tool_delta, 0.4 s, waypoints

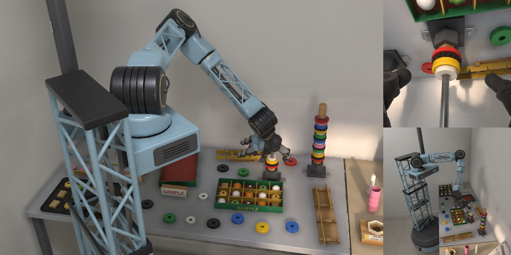R 265 1103 1584, 19 87 46, -92 0 39, 106, tips 0 -64 177, 30 123 158, 0 66 179, -30 123 158. Base. Camera 2009, -3 51 86, 100 6 0

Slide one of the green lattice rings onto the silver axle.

R500500500500500500546t500470499i500501500m500525499r500502499
